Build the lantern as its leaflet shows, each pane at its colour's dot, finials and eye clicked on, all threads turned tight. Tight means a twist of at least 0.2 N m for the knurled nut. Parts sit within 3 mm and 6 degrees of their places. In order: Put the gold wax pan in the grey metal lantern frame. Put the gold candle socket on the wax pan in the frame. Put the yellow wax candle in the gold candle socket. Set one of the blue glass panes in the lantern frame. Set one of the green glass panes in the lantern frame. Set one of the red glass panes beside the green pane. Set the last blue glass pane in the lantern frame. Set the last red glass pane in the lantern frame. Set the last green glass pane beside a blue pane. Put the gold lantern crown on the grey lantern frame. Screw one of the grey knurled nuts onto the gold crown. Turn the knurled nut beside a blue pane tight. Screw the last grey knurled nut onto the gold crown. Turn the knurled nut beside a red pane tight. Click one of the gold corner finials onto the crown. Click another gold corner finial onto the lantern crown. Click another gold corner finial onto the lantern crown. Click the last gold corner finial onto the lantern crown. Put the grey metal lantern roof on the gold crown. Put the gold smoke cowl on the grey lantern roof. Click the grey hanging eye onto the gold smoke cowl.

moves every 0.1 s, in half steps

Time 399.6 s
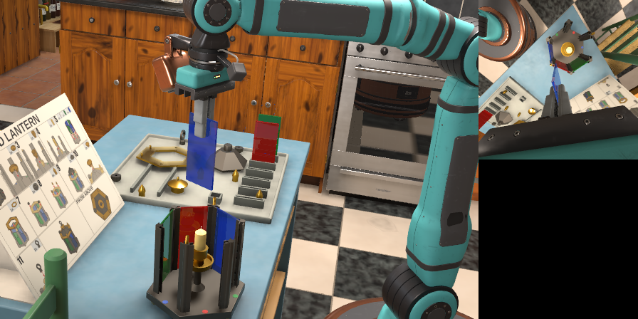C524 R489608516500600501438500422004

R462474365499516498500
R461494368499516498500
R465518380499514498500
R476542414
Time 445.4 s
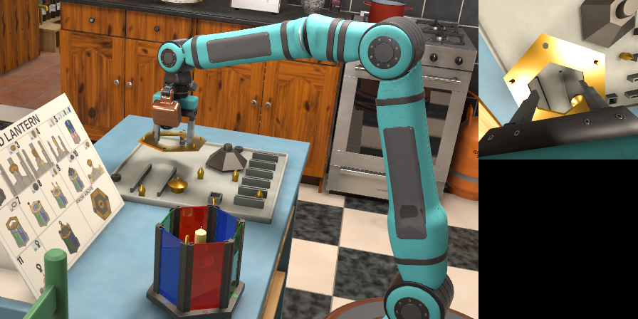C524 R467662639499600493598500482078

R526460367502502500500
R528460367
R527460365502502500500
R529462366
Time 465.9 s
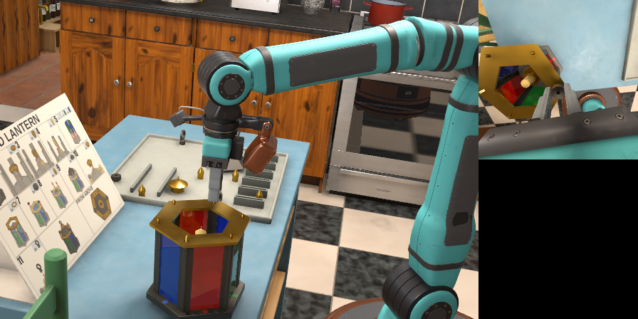C524 R498640520499600501509499600024

R502508500
hold
R502498500
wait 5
R502498500500544500500
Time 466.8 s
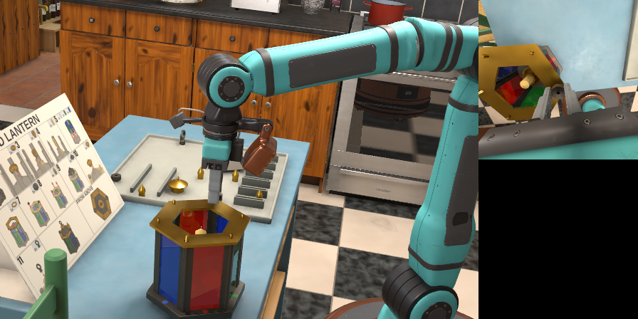C524 R498640520499600501509499600024

R502498500498590500500
R502498500498624500500
R502498499498634501500
R502498499498638501500
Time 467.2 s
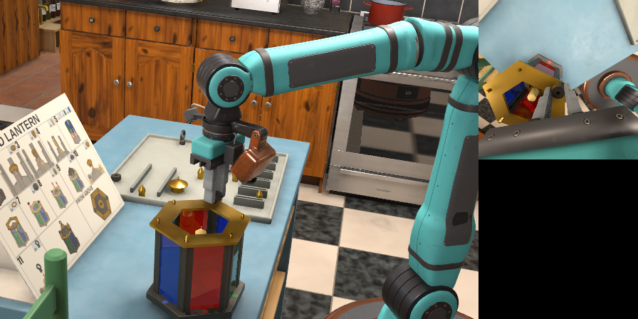C524 R498640520500600501563499577024

R502498499498640501500
R501498498499640502500
R503498499499638502500
R502498501499638502500
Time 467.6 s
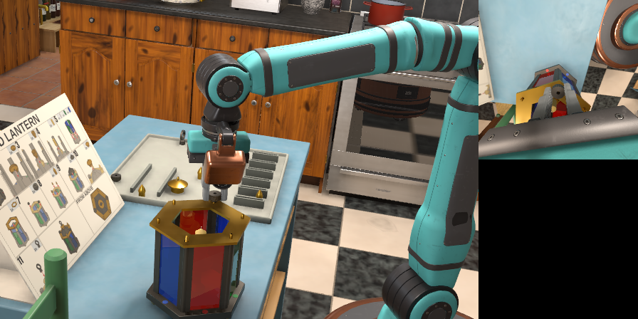C524 R498640520500600501600500507024

R502498500498638502500
R502498500500640502500
R502498499501640502500
R502498499501640502500
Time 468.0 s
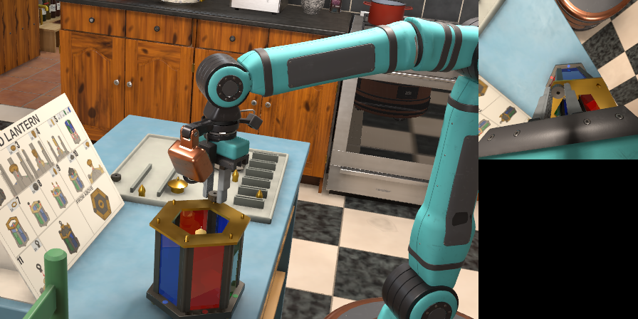C524 R498640520501600500574500433024

R501498499501640501500
R500498500502640501500
R500498500500638500500
R502498500500638502500
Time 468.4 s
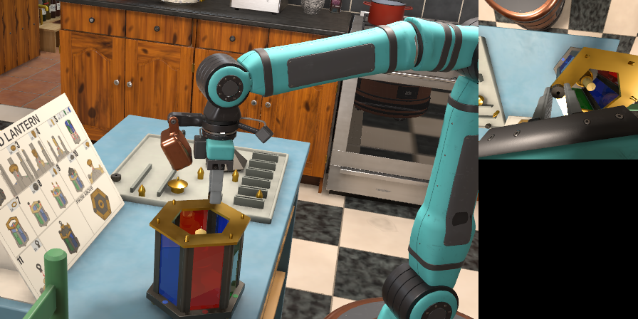C524 R498640520501600500502500400024

R502498500500638502500
R502498500500640500500
R502498499500640500500
R502498499500640500500
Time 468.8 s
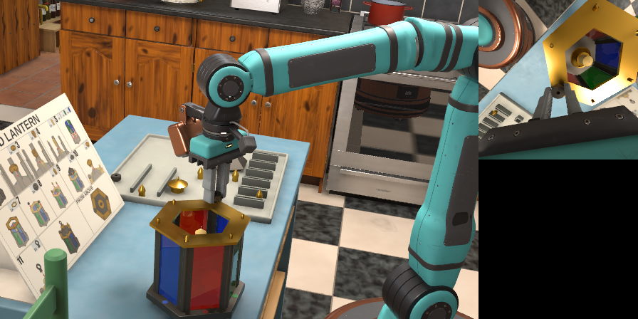C524 R498640520500600500429500430024

R501498499500638500500
R502498501500638500500
R502498501500640500500
R502498500500640500500
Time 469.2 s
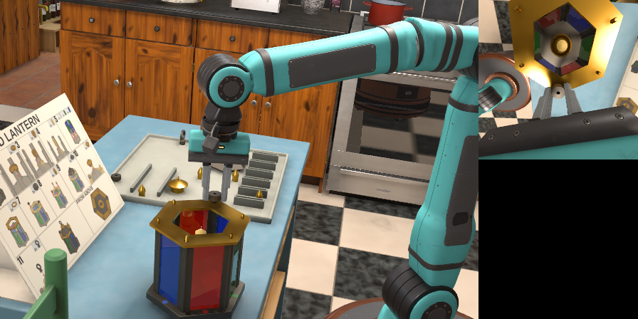C524 R498640520500600500400500503024

R502498500500640500500
R502498500500638500500
R502498499500624500510
R502498499500548500500
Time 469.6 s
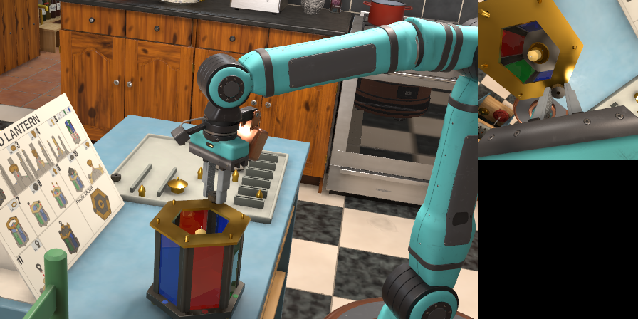C524 R498640520500600500426500568025

R501498501500462500500
R502498501500394500500
R501498501500368500500
R503498500500360500500
